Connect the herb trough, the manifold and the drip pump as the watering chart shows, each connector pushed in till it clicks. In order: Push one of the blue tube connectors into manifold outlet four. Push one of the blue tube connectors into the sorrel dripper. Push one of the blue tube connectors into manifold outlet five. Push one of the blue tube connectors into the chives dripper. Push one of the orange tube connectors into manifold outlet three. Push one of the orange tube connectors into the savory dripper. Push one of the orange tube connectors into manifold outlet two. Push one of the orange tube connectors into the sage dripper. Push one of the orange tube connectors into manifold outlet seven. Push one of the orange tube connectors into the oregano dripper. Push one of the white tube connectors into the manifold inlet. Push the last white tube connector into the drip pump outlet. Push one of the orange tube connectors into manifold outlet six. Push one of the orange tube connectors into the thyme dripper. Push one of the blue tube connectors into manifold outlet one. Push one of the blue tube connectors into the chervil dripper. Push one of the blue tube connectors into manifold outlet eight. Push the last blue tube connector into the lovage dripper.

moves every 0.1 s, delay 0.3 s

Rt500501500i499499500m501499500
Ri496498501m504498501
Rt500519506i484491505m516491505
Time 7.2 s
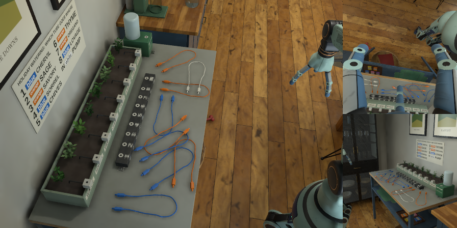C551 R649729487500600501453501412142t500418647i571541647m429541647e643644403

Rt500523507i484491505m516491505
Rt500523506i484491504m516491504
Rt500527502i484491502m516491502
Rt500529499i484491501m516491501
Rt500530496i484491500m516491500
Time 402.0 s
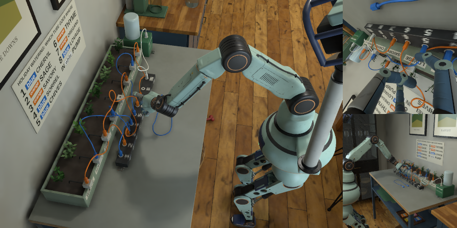C551 R471777505456559568422513439061t500526609i539523646m461523646e558678468

R515508517503493472500
R516508517501492472500
R516508518499492472500
R515510518497491472500
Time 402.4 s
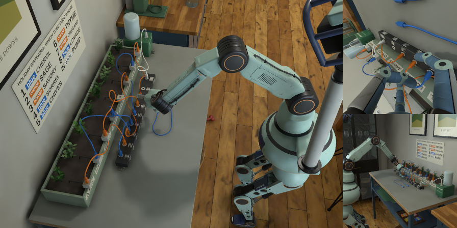C551 R479781513475565572442549435061t500526609i539523646m461523646e556680470

R515519518495491474500
R513527518494492478500
R508528513496495487500
R503522506
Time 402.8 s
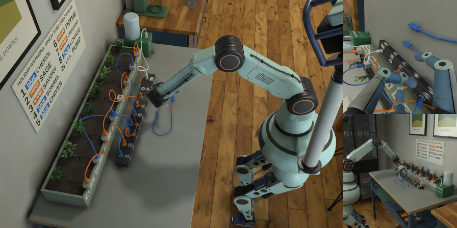C551 R486785520496572569475566429061t500526609i539523646m461523646e554683475

R501512501
R500503500500500500500
hold
hold
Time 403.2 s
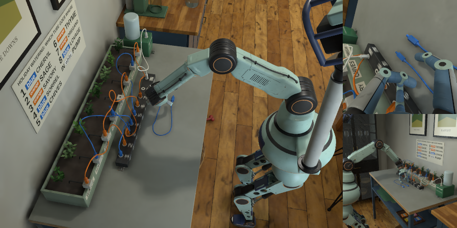C551 R490796526506576565495565424061t500526609i539523646m461523646e550690479

Ri490494500m509494500
Ri494496503m506496503
Ri494496503m506496503
Ri493496502m507496502
Ri490494500m510494500
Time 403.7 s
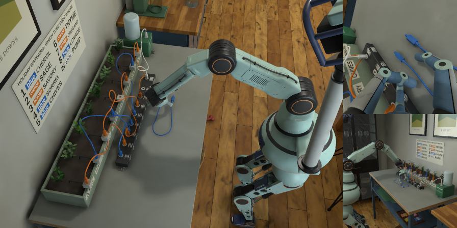C551 R490797526506576565495565424059t500526609i537522646m463522646e550691479

Ri489494499m511494499
Ri489494498m511494498
Ri490495498m510494498
hold
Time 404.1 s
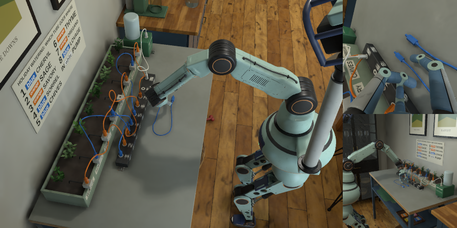C551 R490797526506576565495565424044t500526609i528516649m472516649e550691479

Ri496498499
hold
hold
R500501501
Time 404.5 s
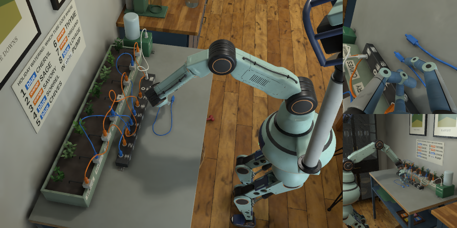C551 R490797526506576565495565424026t500526609i516510647m484509647e550691479

R501502503
R501503505500501500500
R500503505
R500503505
R501503505
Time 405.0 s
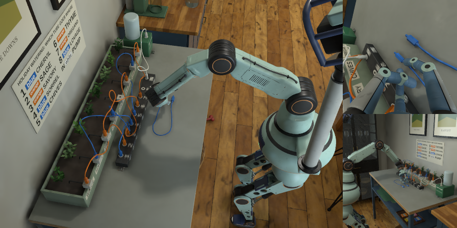C551 R490797527506576565495565424024t500526609i515509647m485508647e550691479

R501503505
R500503504
R500503504
R500504505500501500500
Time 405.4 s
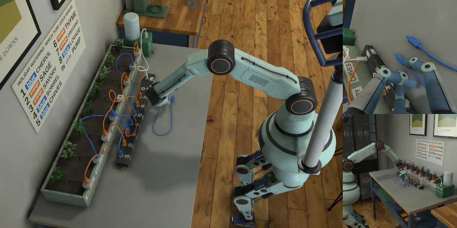C551 R491799529507576565494565425024t500526609i515509647m485508647e550692481

R501504505
R501503505
R500503504
R500503503
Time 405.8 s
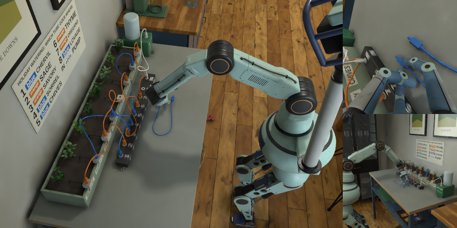C551 R491800531507576565494565425024t500526609i515509647m485508647e549694482

R500503501501500500500
R500503500
R500504500
R500504500
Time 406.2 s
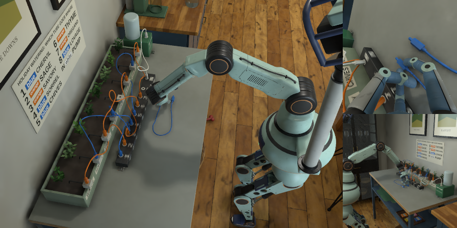C551 R491802533507576565493565425024t500526609i515509647m485508647e549695483

R500503500
R500503500m500501500
R500504500
R500500500
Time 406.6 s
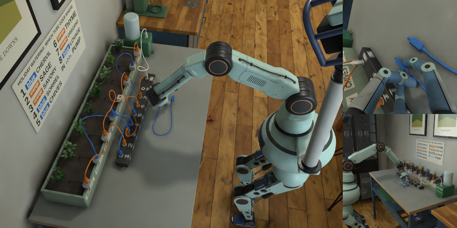C551 R491803532507575566493566425024t500526609i515509647m485508647e548696483

Rm500504501
Ri499502501m500505501
Ri499502501m500503501
hold
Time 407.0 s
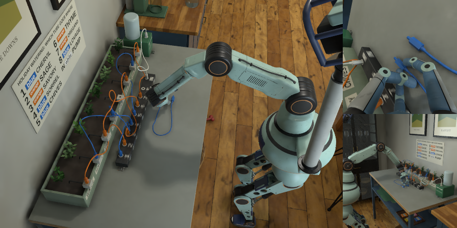C551 R491803532507575566493566425024t500526609i515508646m485508646e548696483

hold
Rt500502496i495498500m505499500
Rt500502497i486492493m514493493
hold
Ri488495493m512495493
Ri490499495m510499495
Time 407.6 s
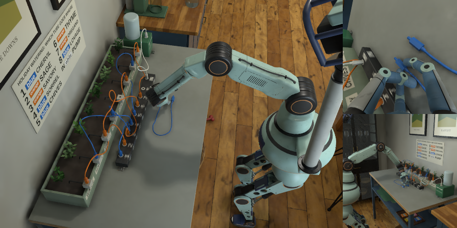C551 R491803532507575566493566425024t500526608i514509647m485509647e548696483

Ri491501496
Rm509501496
hold
hold
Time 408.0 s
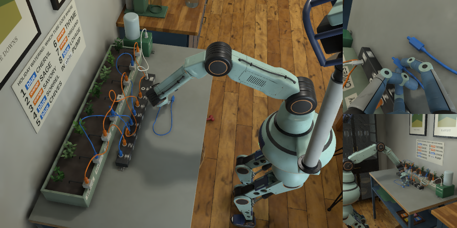C551 R491803532507575566493566425020t500528606i513504646m487504645e548696483

Rt500499497i489496497m510497498
Ri485494492m514494492
Rm515494491
Ri486496492
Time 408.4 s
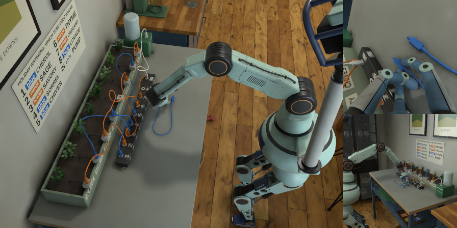C551 R491803532507575566493566425021t500528606i513505646m487505645e548696483

Ri487499493m513499493
Rt500500501m512500494
Rt500500502i487500494
hold
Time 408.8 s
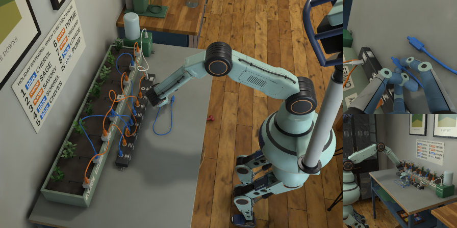C551 R491803532507575566493566425018t500527603i512501645m488501644e548696483

hold
hold
hold
R500488500t500500497
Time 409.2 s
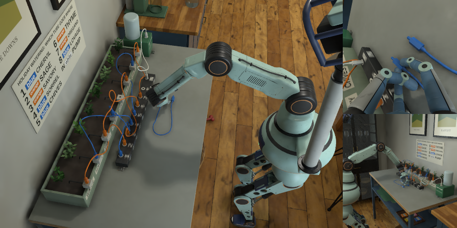C551 R491803532507575566493566425018t500527605i512502645m487502644e548696483

R500477501498501501500
R497471504492507508500t500500498
R494471507486514516500
R492478508482517520500t500500501m511498494
R491487508480518521500t500500502
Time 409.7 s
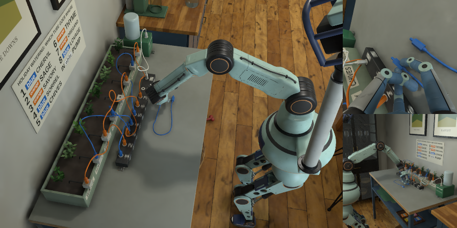C551 R491798532507576565493565424018t500527603i512502645m487502644e550693483

R490490509480519522500
R491492509480519522500
R492493509480518522500
R491494508480517522500
